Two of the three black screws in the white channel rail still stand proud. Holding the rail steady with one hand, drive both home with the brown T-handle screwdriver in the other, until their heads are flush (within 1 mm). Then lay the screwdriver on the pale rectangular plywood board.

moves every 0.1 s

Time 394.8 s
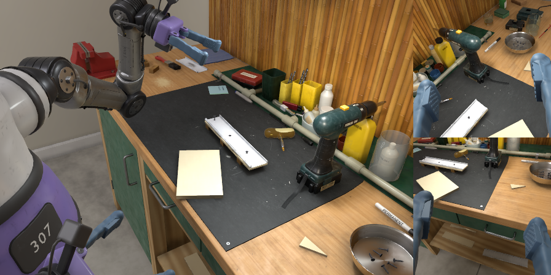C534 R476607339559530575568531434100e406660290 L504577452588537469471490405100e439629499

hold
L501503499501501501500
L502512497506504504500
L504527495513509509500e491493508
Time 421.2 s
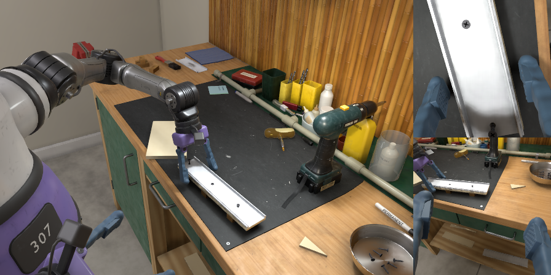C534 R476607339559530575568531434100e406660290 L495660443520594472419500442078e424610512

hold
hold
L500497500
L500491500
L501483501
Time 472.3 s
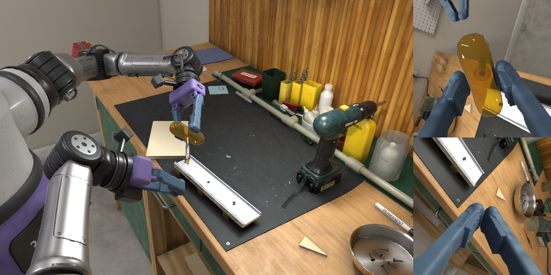C534 R486620385571560536570440460000e458594286 L488617429502541409427563527031e416608513

R504507515507498503500 L499500508508487525500e501496501
R504507516507499503500 L499500507508486526500
R504507516507499504500 L499500506507485525500e503496501
R504507515507498504500e499509504 L499500506507484525500e504499500
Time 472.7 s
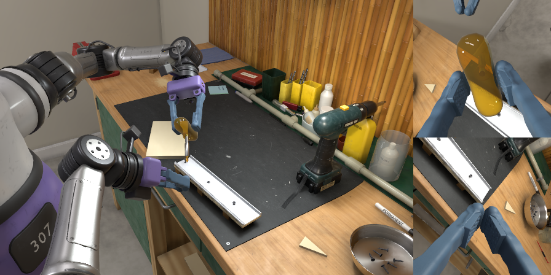C534 R489624393567559545574450456000e458599289 L487617433502554416404524513031e416605514

R503507515507498503500e499509504 L500499506507483524500
R503507516507498503500 L500500506508483523500
R504507516507498503500 L499501506508482523500e504498501
R504507515507499503500 L499500506508481523500e506500500
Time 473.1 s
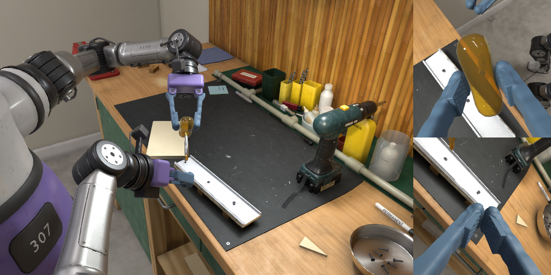C534 R490627400563557553578458453000e457604291 L487617435502564423402488487031e418604514

R504507515507499503500 L499499506507480523500e505494501
R504506515507498503500 L499499506507480522500e504492502
R504506515507498504500 L499500506508479520500e506498500
R504507516507499504500 L499500506508478519500
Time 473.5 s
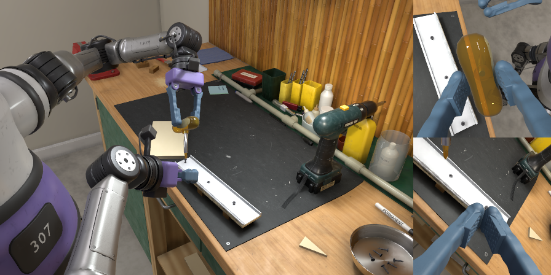C534 R492630407558555560581468451000e456609294 L487617438502574432419461455031e420602514

R504507516507499503500 L499500506507477519500
R503507515507498503500 L499500506507477519500
R503507515507498503500 L499499506508477518500
R504507515507499503500 L499500506508476517500
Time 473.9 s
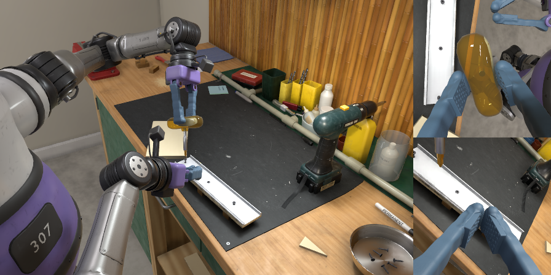C534 R494633414554551567583477449000e455615298 L486617441502582442453450427031e423599515

R504507516507499503500 L499500506507475516500
R504506516507498503500 L500499507507475515500e506498500
R504506515507498503500 L499499507507475515500
R503507514507499503500 L499500506508474514500
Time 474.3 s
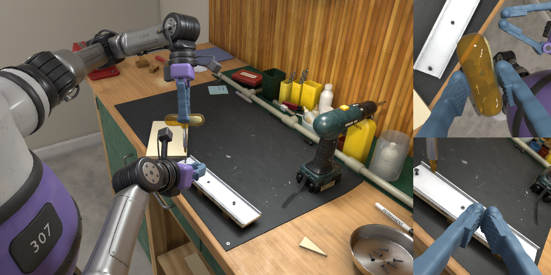C534 R496636421551546573585487449000e453619302 L486616444503588453496453412031e425598515

R503508514506499503500 L499500506508473513500
R504508513506499503500 L499499507508473512500
R504508513505499502500e498504509 L499499507507473512500
R504508512504499502500 L500499506507472510500
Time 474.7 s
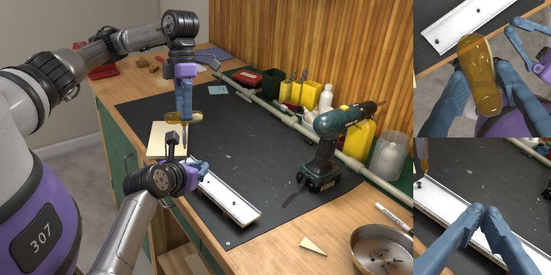C534 R498640427548541578586495450000e452623307 L486616447502594465541467415031e428595515

R503509511504499502500 L499499506508472509500
R503510511503499502500 L499500506508472509500
R504510509502499501500 L499500506507472508500
R503510508502500500500 L499499507507471507500
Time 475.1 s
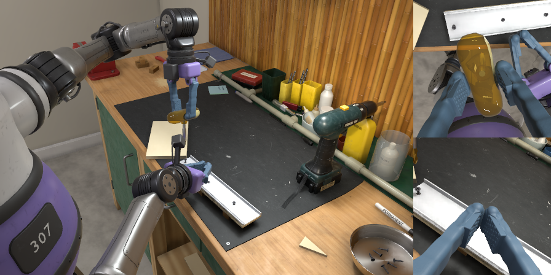C534 R499644432545539580587499451000e451624311 L485616450502597477577483438031e431592514

R503510506 L499499507508471506500
R503509505501500500500 L499499506508471505500
R502509505 L500499506508471503500
R502509504 L499499507507471503500
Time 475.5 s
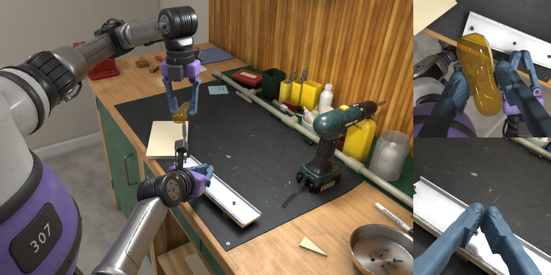C534 R501648434545538581587500451000e450627314 L485616452503599490597495476031e433589514

R501508503 L499502506507472503500
R501507502 L499507505506475502500
R501505502 L499515504505482501500
R501505501 L499525503503489501500
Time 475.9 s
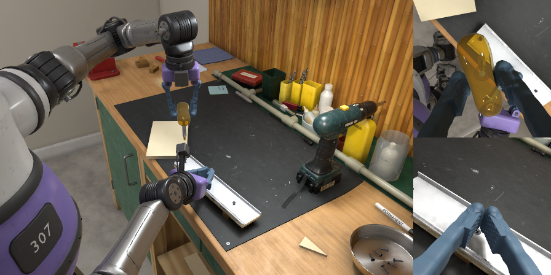C534 R501651435545538581587500451000e449628315 L485619455502600500599498512031e435588514

R500504501 L500530502501494501500
R500503500 L500529500500498500500
L499522499
R500501500 L500513499
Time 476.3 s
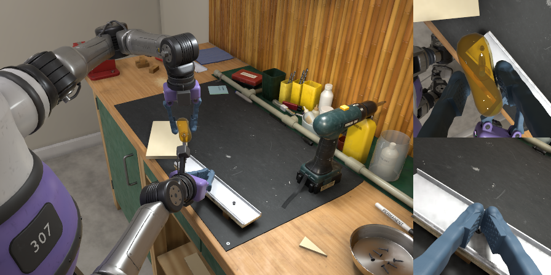C534 R501652436545538581587500451000e448628316 L485632455501600501598499517031e432590514

L500506500
hold
hold
hold
R500502500
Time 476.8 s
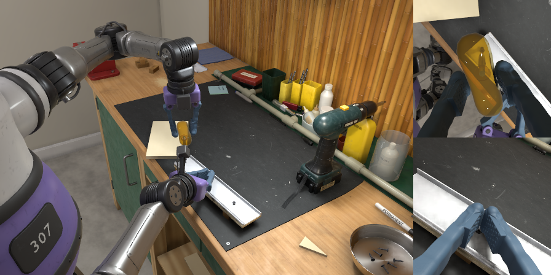C534 R501653436545538581587500451000e448629316 L485633455501600501598499517031e432591514

R500504500
R500506500
R500507500
R500507500
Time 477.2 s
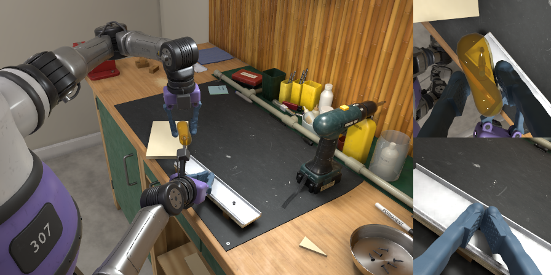C534 R501655436545537581587500451000e448630316 L485633455501600501598499517031e432591514

R500508500
R500509500499500501500
hold
hold
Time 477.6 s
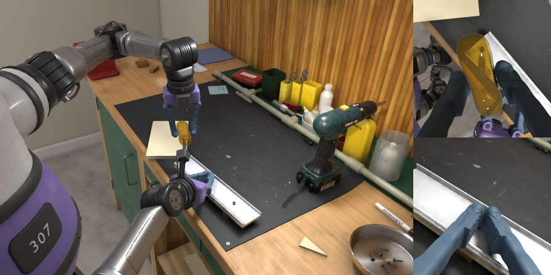C534 R501655436545537581587500451000e447630316 L484633455501600501598499517031e432591514

L500502501500492500500
R500511500 L500503502499485501500
R500512500 L500502501499489501500
R500513500
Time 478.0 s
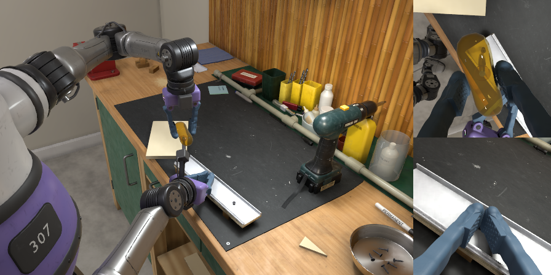C534 R501655436546536581587499451000e447630316 L484634455500600501595499531031e431591514

hold
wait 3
L503501502
hold
hold
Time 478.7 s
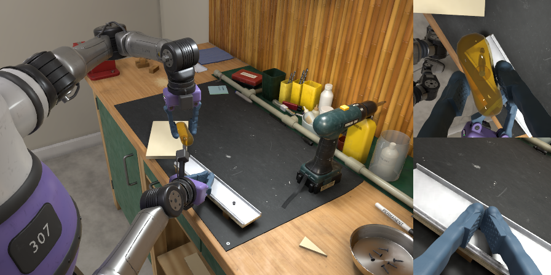C534 R501655436546536581587499451000e447630316 L485634455500600501595499531031e432591514

hold
L501502501
L501505501500499500500
L501508501
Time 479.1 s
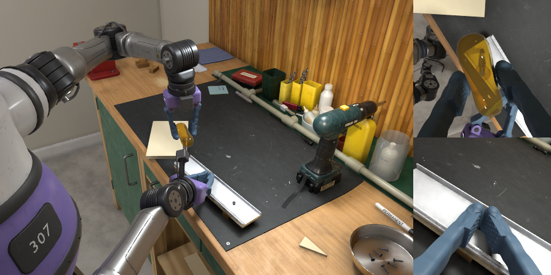C534 R501655436546536581587499451000e447630316 L485635456500600501595499532031e431591514

L501509501
L501507500499505500500
L501507500499513501500
R500514500 L501507501499530501500
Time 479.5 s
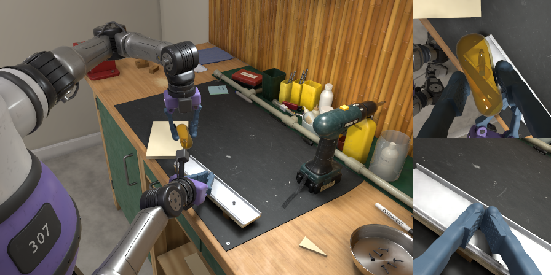C534 R501655436546536581587499451000e447630317 L485636455501600501598499518031e431591514

L501507501500547501500
L500507501500555500500
L501507501499557500500
L501507502499557501500
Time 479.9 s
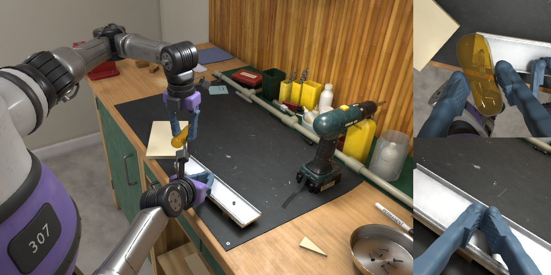C534 R501655436546536581587499451000e447630317 L485636455501600500581499441031e431592514

L501507501500557501500
L501507501500557500500
L501507501499557500500
L501507501499557500500e497498501
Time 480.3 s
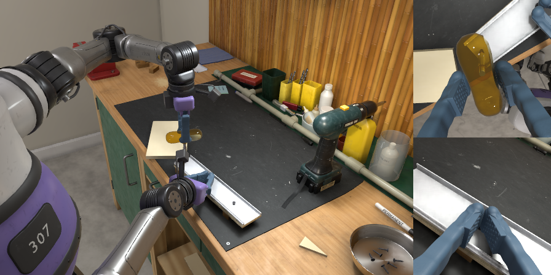C534 R501655436546536581587499451000e447630317 L485636455501600499510499400031e431593514

L501507501500557500500e498498501
L501507501500557500500
L501507501499557501500
L501507501499557501500
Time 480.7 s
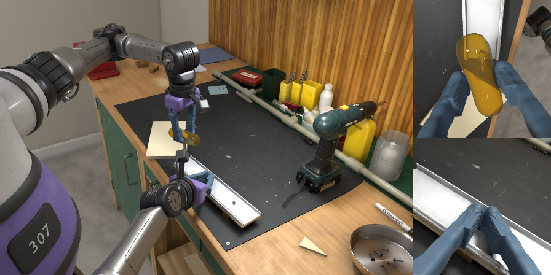C534 R501655436546536581587499451000e447630317 L485636455500600499432499427031e431592514

L500507501500557500500
L500507501500557500500
L501507501499558501500
L501507501499558501500
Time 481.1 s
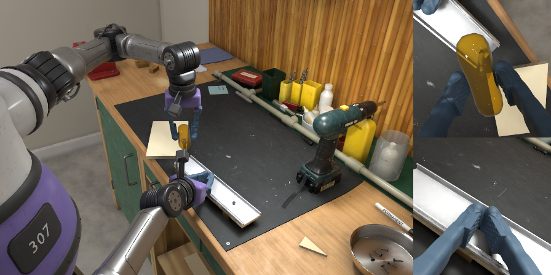C534 R501655436546536581587499451000e447630317 L485636455499600499400499503031e432593514

L500507501499557500500
L500507501500557500500
L501507501500557500500
L501507501500557501500
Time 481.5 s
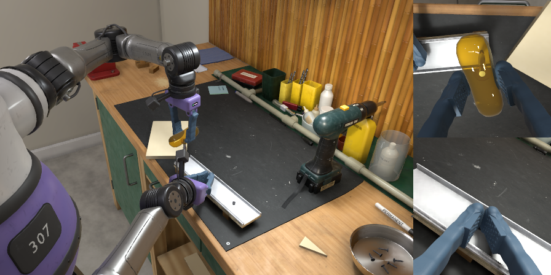C534 R501655436546536581587499451000e447630317 L484636455499600501436499577031e432593514

L501507501499557501500
L501507501499558500500e497499501
L501507501499558500500
L501507501499557500500
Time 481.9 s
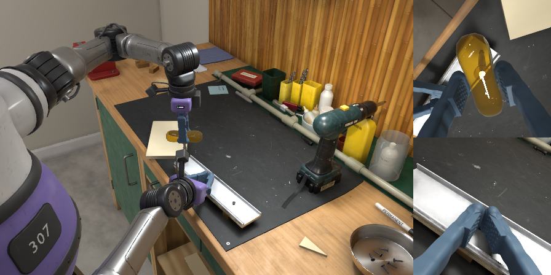C534 R501655436546536581587499451000e447630317 L484636455500600501515499599031e432592514

L501507501499553501500
L501507501499534501500
hold
R501514499 L500507500500503500500
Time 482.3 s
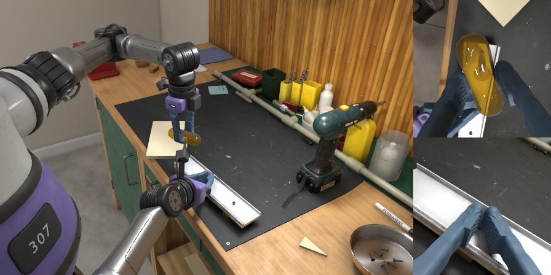C534 R501655436546536581587499451000e447630317 L485636456500600501552499585031e432593514

hold
L501507501499501501500
hold
hold
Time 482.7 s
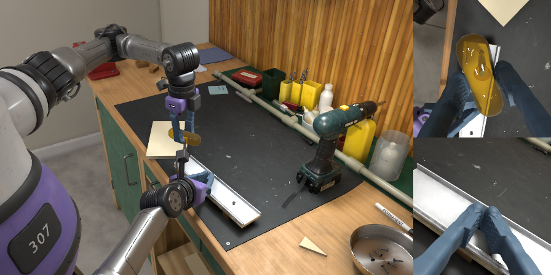C534 R501655436546536582587499452000e447630316 L485636455500600501553499585031e432593514

L500505500500499500500
L500503501500497500500
L500498501
L500494501499495501500
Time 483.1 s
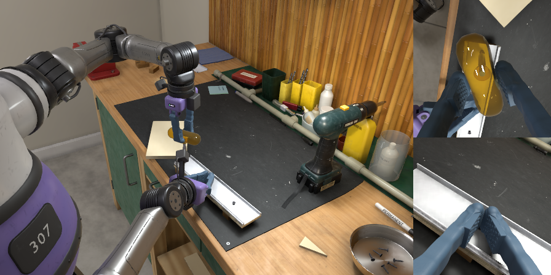C534 R501655436545536582587499452000e447630316 L484636455500600501550499587031e432593514

L501494501500477501500
L502497500500456500500
L501500500500447500500
L501501501500446501500
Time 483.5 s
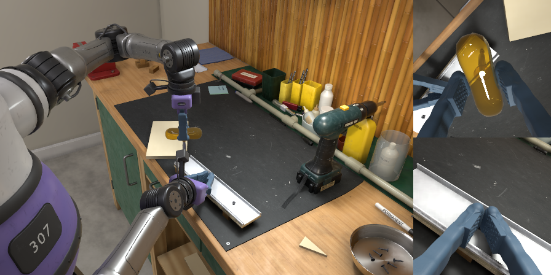C534 R501655436545536582587499452000e447630316 L484634455499600501487499599031e432593514

L501501501499445501500e501497499
L501501500500445500500
L501501500500445500500
L502501500500445500500
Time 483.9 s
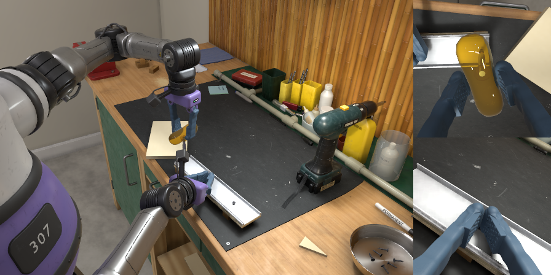C534 R501655436545536582587499452000e447630316 L484634455499600500417499556031e432592514

L502501501500445500500
L502501501500445500500
L501501501500445500500
L501501501500445500500e497500501
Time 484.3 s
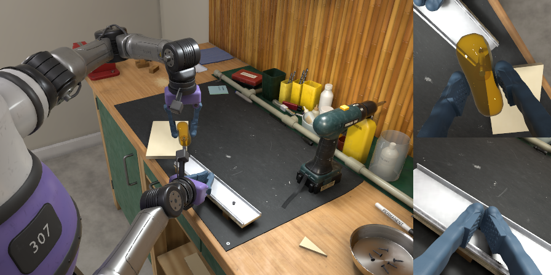C534 R501655436545536582587499452000e447630316 L484634455499600499403499476031e432593514

L501501501500445500500
L501501501499445501500
L502501501499445500500
L502501501500445500500
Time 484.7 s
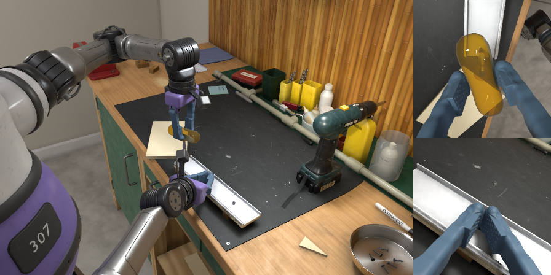C534 R501655436545536582587499452000e447630316 L485634455500600498453498412031e431594514

L501501500500445501500e501496500
L501501501500445501500
L501501501500445501500
L501501501500445500500
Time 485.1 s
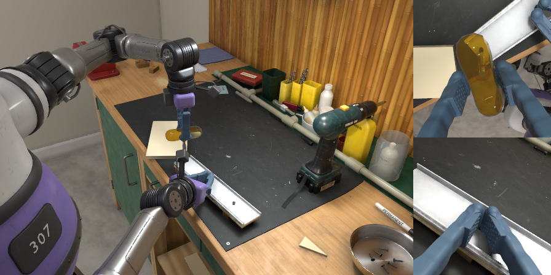C534 R501655436545536582587499452000e447631316 L485634455501600498534498406031e431593514

L501501501500445500500
L501501501500445500500
L501501501500445501500
L501501501500445501500
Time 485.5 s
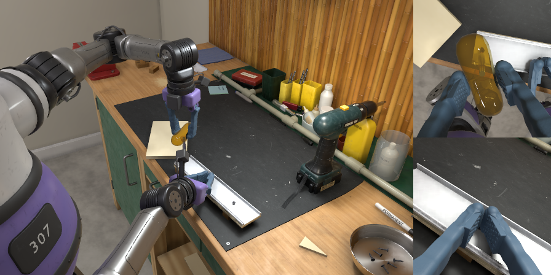C534 R501655436545536582587499452000e447630316 L484634455501600500593499463031e431594514

L501500501500445501500e502495500
L501501501500449500500
L501501501500468500500
hold
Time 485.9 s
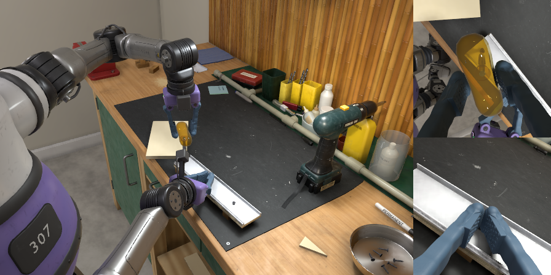C534 R501655436545536582587499452000e447631316 L484634456501600501598499521031e431593514

hold
hold
L501504500500493500500
L502507500500488500500
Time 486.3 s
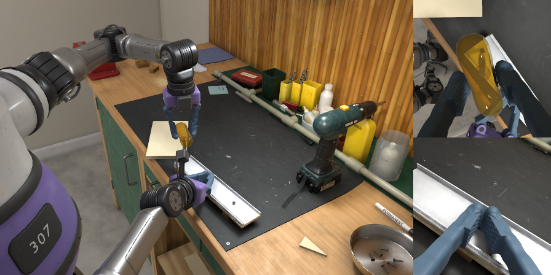C534 R501655436545536582588499452000e447631316 L484635455501600501596499528031e431593514

L502509501500491501500
L501510501500498501500
L500507500499505500500
L500507501499512500500
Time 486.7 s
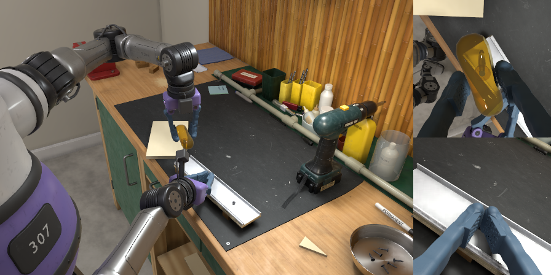C534 R501655436545536582588499452000e447630316 L485636455502600501596498528031e431593514

R501515499 L501507501499530501500
L501507501500548501500
L501507501500556501500
L501507501499557500500e497499500
